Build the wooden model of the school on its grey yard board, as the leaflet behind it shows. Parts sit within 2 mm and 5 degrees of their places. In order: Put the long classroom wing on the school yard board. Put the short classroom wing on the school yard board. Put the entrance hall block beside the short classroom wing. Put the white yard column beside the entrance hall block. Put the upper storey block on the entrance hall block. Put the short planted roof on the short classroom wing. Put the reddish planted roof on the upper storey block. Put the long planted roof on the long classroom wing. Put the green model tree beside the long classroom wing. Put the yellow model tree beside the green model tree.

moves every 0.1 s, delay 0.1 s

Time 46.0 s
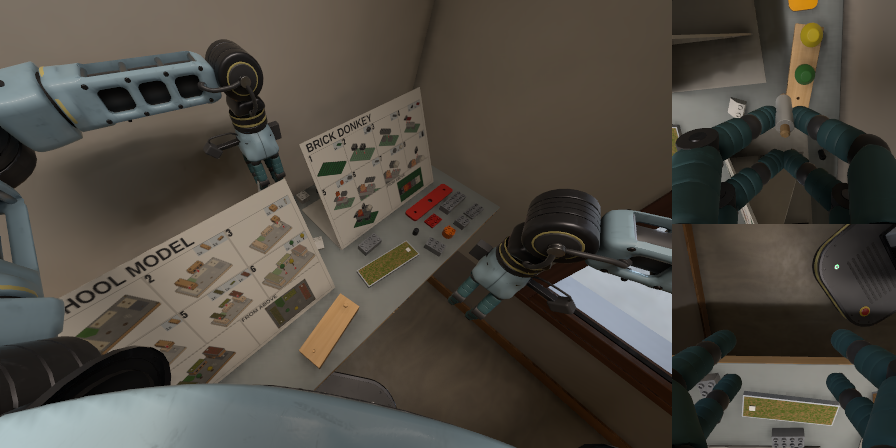C554 R569612290500600500425500433066t519459631i519541631m481541631r481459631e627543243 L467589348500600500445500583006t519511631i519489631m481495630r481505630e409532299

L534458497
L536462493
L539468487
R500500499 L542474481
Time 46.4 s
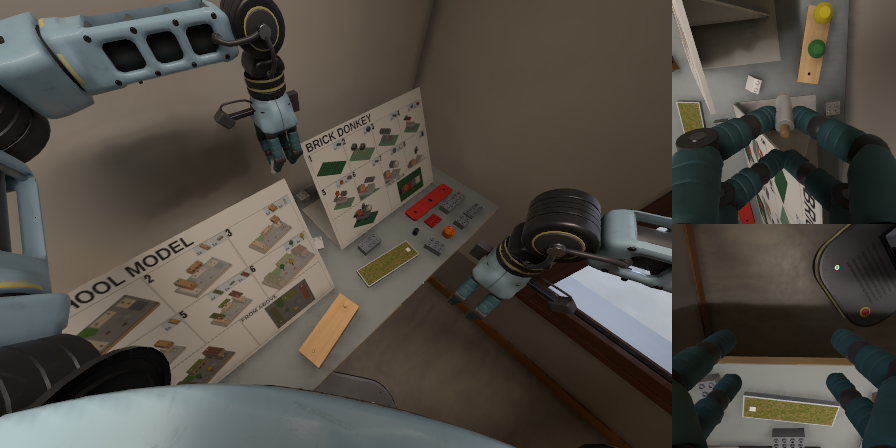C554 R569612290500600500425500433066t519459631i519541631m481541631r481459631e627543243 L478576347500600500445500583006t519511630i519489631m481495630r481505630e417525302

L544480476
L544484473
L543486473
L541487474
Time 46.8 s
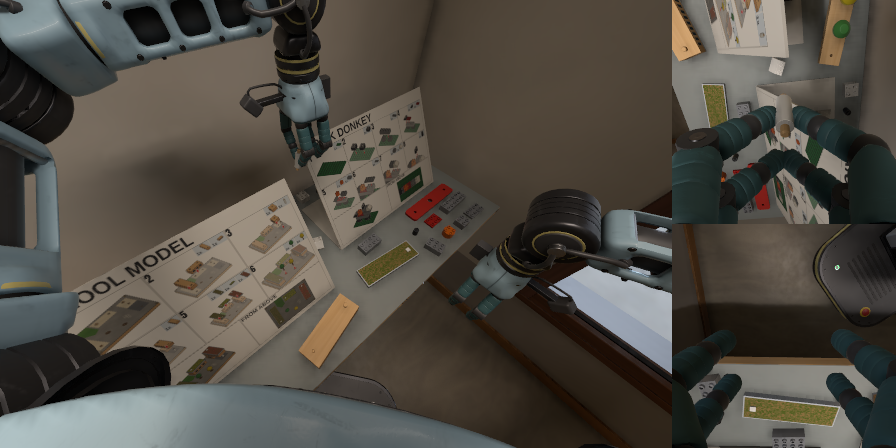C554 R569612290500600500425500433066t519459631i519541631m481541631r481459631e627543242 L493569339500600500445500583006t519511630i519489631m481495630r481505630e427521304

L535490477
L526492483
L516495489
hold
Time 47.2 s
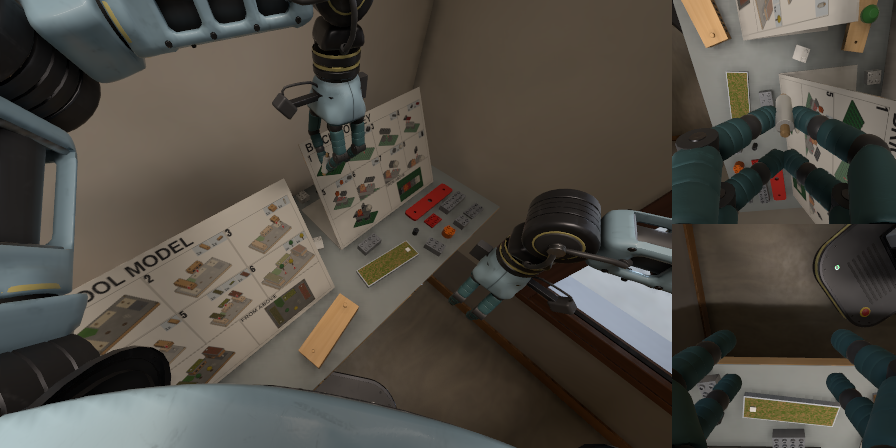C554 R569612290500600500425500433066t519459631i519541631m481541631r481459631e627543243 L504566333500600500445500583006t519511630i519489631m481495630r481505630e434519304

L502499497
hold
hold
hold
hold
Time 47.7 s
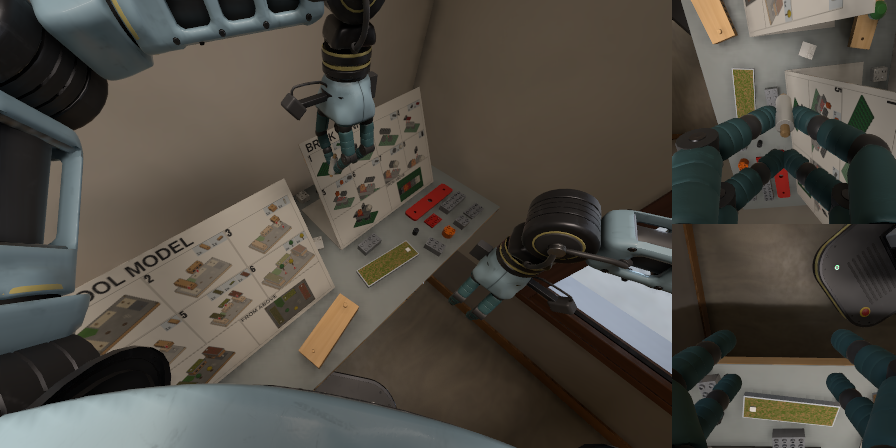C554 R569612290500600500425500433066t519459631i519541631m481541631r481459631e627543242 L505565332500600500445500583006t519511630i519489631m481495630r481505630e434519304

hold
R498499499 L498499499
R498499500e499496503 L497499500
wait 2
L499500499
